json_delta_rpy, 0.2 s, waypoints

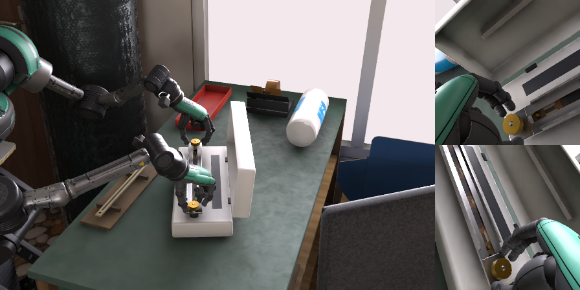R 651 -94 87, 0 -1 -100, 65 76 -1, 35, tips 15 22 124, 24 71 125, 6 73 125, -10 40 62, -22 40 54. L 600 215 86, -1 0 -100, -97 -23 1, 35, tips 15 -21 124, 24 -71 125, 6 -71 125, -10 -40 61, -22 -40 55. Base. Camera 854 -1092 847, -12 85 -50, 99 14 -1

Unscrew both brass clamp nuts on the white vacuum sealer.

{"right": {"position": {"x": 0.0, "y": 0.3, "z": -0.7}, "rotation": {"roll": 0.5, "pitch": 0.1, "yaw": -28.0}, "thumb": {"thumb_x": 0.6, "thumb_y": 0.1, "thumb_z": 0.0}, "index": {"index_x": 0.5, "index_y": -0.1, "index_z": 0.0}, "middle": {"middle_x": -0.4, "middle_y": 0.5, "middle_z": 0.0}, "ring": {"ring_x": 0.0, "ring_y": 0.0, "ring_z": 1.9}, "little": {"little_x": 0.9, "little_y": -1.3, "little_z": 3.7}}, "left": {"position": {"x": 0.5, "y": 1.0, "z": 0.3}, "rotation": {"roll": -0.2, "pitch": -0.5, "yaw": -28.0}, "thumb": {"thumb_x": 0.1, "thumb_y": -0.6, "thumb_z": 0.2}, "index": {"index_x": 0.0, "index_y": 0.1, "index_z": 1.0}, "middle": {"middle_x": 0.5, "middle_y": -0.7, "middle_z": 0.0}, "ring": {"ring_x": 0.0, "ring_y": 0.0, "ring_z": 1.9}, "little": {"little_x": 0.2, "little_y": 0.0, "little_z": 2.8}}}
